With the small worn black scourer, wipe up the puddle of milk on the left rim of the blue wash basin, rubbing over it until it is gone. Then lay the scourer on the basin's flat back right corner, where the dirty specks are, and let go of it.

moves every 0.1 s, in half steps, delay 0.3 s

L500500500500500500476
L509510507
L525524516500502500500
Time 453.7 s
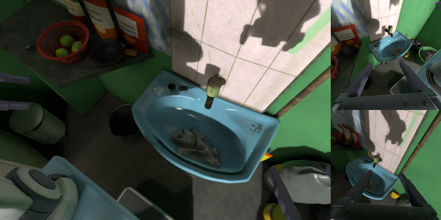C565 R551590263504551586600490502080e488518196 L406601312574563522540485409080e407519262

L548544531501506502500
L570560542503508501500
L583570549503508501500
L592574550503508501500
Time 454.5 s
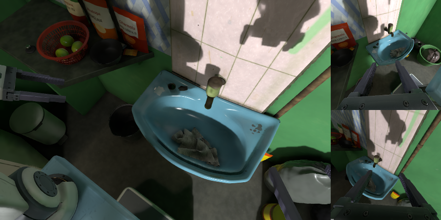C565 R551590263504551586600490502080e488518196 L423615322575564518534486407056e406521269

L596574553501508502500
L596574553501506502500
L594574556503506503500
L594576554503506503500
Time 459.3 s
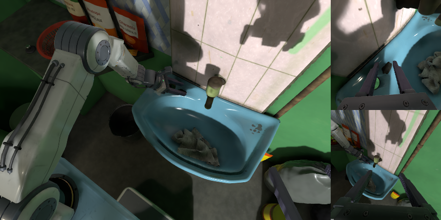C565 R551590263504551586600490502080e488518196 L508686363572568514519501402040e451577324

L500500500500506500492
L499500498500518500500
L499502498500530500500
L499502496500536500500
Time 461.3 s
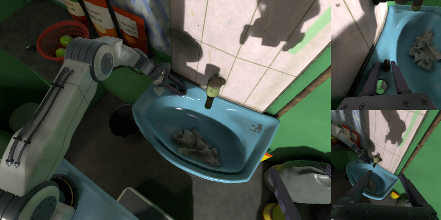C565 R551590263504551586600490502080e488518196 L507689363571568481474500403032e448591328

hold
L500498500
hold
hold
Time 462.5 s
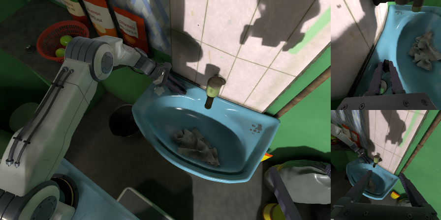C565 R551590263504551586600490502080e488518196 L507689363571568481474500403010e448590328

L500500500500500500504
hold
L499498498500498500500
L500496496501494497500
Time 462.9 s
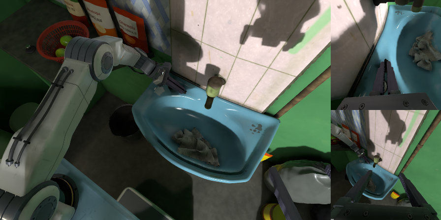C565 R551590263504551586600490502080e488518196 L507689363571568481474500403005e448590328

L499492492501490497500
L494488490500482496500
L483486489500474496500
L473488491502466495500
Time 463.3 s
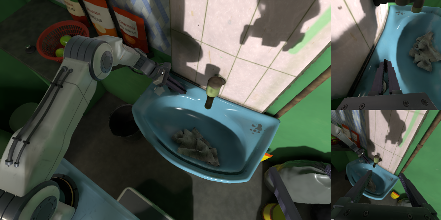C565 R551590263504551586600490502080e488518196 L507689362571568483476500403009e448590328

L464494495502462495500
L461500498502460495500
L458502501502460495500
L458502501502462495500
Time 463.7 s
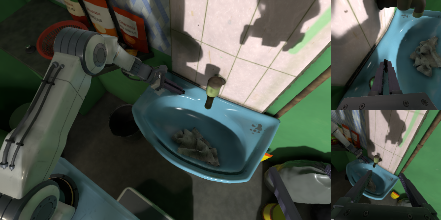C565 R551590263504551586600490502080e488518196 L505687361575566495492502400009e446583327

L456502502502462495500
L460502503502464495500
L467502502500470496500
L477502500501480497500
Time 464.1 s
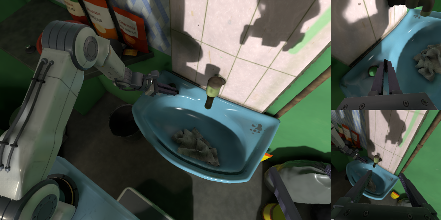C565 R551590263504551586600490502080e488518196 L498687361576564513515503401009e443578327

L486502501499488498500
hold
hold
hold
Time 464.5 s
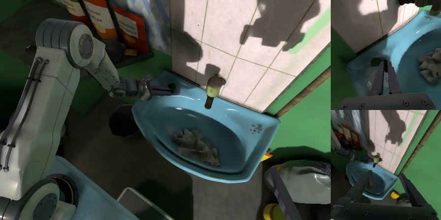C565 R551590263504551586600490502080e488518196 L492687361574562526531503405009e441577327

hold
hold
hold
hold
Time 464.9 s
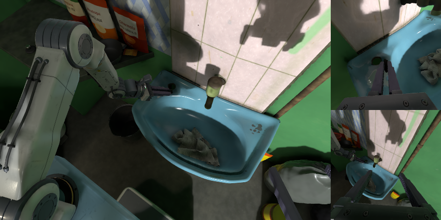C565 R551590263504551586600490502080e488518196 L492687361574561527532502405009e441577327

hold
hold
hold
hold
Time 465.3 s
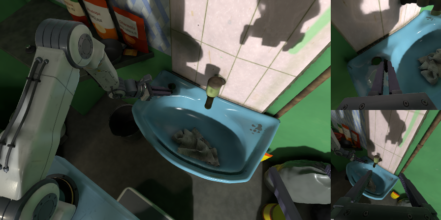C565 R551590263504551586600490502080e488518196 L492687361574561527532502405009e441577327

hold
L495504504
L488508507
L483512511
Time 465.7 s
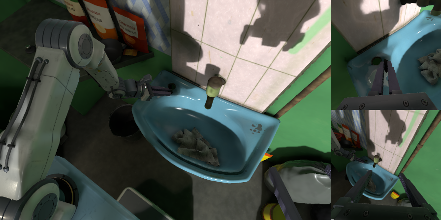C565 R551590263504551586600490502080e488518196 L492687361574561527532502405009e441577327

L483512511
L479508502
L474504493
L466500485
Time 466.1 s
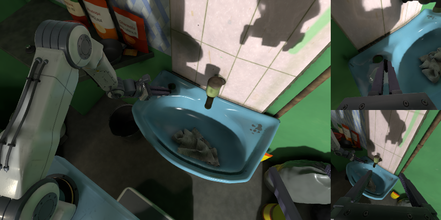C565 R551590263504551586600490502080e488518196 L490689362574561527532502405009e439578328

L466500483
L467500481
L470500484
L483500496
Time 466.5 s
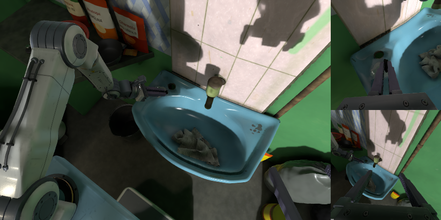C565 R551590263504551586600490502080e488518196 L485689361574561527532502405009e436578329

L498500511
L511500522
L515500527
L516500526
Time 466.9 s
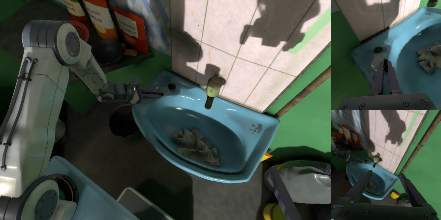C565 R551590263504551586600490502080e488518196 L481689359574561527532502405009e432578329

L515500527
L516502526
L516502526
L516502526
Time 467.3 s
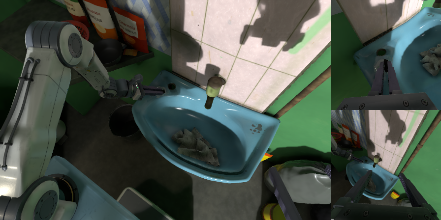C565 R551590263504551586600490502080e488518196 L483689363574561527532502405009e433579329

L514500525
L502500512
L490500497
L482500486
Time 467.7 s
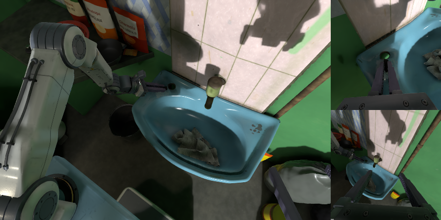C565 R551590263504551586600490502080e488518196 L486689368574561527532502405009e435580329

L478500483
L478500481
L478500481
L477500479
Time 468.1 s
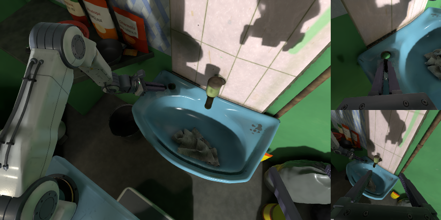C565 R551590263504551586600490502080e488518196 L485689368574561527532502405009e435580329

L478500481
L478500481
L479500485
L487500494
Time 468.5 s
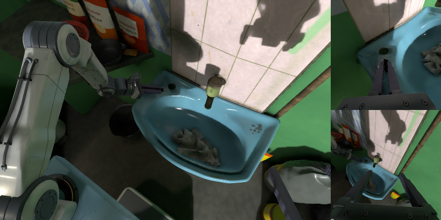C565 R551590263504551586600490502080e488518196 L481689364574561527532502405009e432579329

L495500508
L505500519
L512500525
L519502527
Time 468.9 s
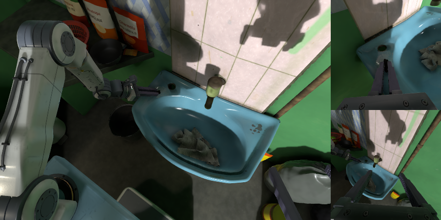C565 R551590263504551586600490502080e488518196 L478689362574561527532502405009e429578329

L520502529
L520502529
L520500529
L520500529
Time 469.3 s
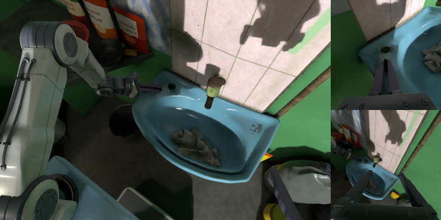C565 R551590263504551586600490502080e488518196 L480689366574561527532502405009e430579329

L519500527
L514502518
L506500510
hold
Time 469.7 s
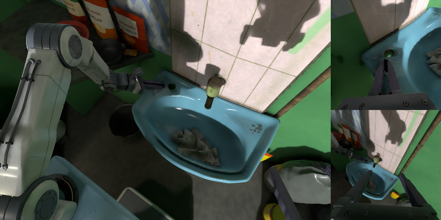C565 R551590263504551586600490502080e488518196 L483689371574561527532502405009e432580330

hold
hold
L495502491503498501500
L489502483
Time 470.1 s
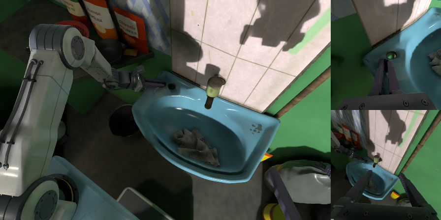C565 R551590263504551586600490502080e488518196 L484689373574561527532502405009e433581330

L484502474
L483502472
L482502470
L482502470
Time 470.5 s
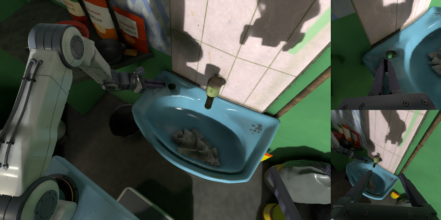C565 R551590263504551586600490502080e488518196 L483689371574561528533503406009e433581330

L482502470
L482502470
L490502469
L498502473
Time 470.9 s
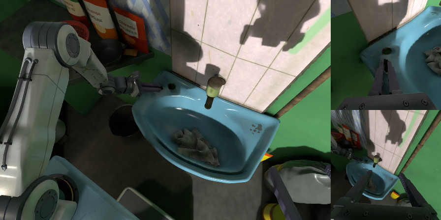C565 R551590263504551586600490502080e488518196 L480689367574561528533504406009e432579329

L511502485
L521502498
L528502511
L530502516
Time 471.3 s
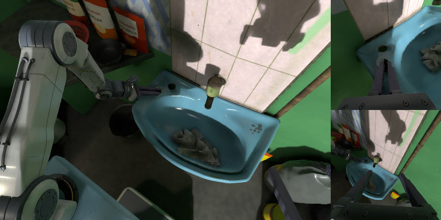C565 R551590263504551586600490502080e488518196 L479689362574561528533504406009e430578329

L531502520
L529502521
L529502521
L528502517
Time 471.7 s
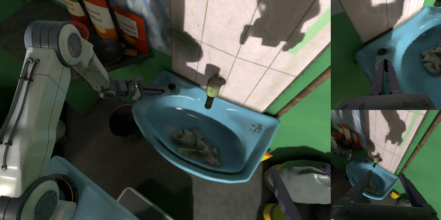C565 R551590263504551586600490502080e488518196 L483689364574561528533504406009e433578329

L523502504
L515502490
L510502477
L504502473
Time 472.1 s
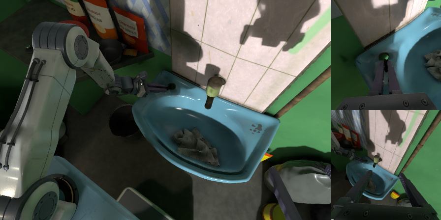C565 R551590263504551586600490502080e488518196 L488689367574561528533503406009e437579329

L494502474
L482502475
L472502479
L466502479
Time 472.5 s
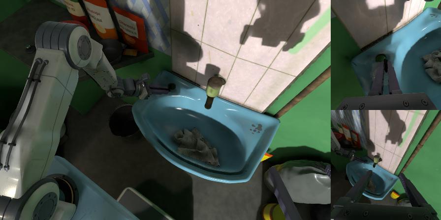C565 R551590263504551586600490502080e488518196 L489689364574561528533504406009e439579328

L464500480
L469500480
L487500490
L513502501
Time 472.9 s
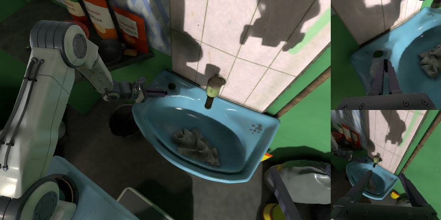C565 R551590263504551586600490502080e488518196 L485689360574561528533504406009e436578328

L531502509
L539502513
L539500513
L539500513
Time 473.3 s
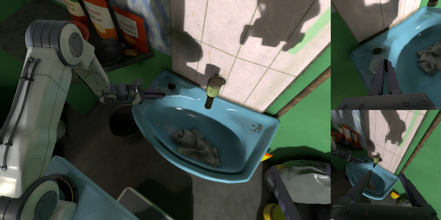C565 R551590263504551586600490502080e488518196 L484689359574561528533503406009e434578329

L528494506
L516484496498500501500
L505468474496500501500
L502458454495500504500
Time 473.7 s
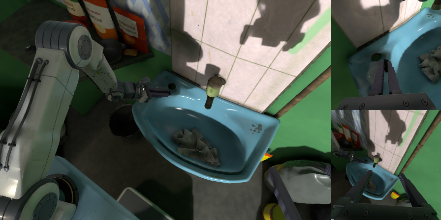C565 R551590263504551586600490502080e488518196 L490689361574561528533503406009e439578328

L500460444495500504500
L499470449
L499482464496500501500
L501492480
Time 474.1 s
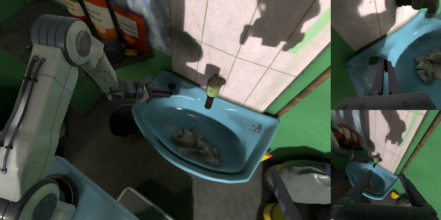C565 R551590263504551586600490502080e488518196 L491684356573563527533502406009e441573326

L502496493
hold
hold
L512492482499502498500
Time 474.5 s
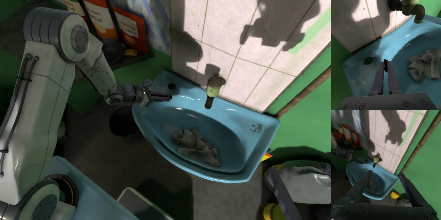C565 R551590263504551586600490502080e488518196 L491681351572564526533501406009e443568323

L529482463497504499500
L550468436495506498500
L564460417493508498500
L569456402492510497500
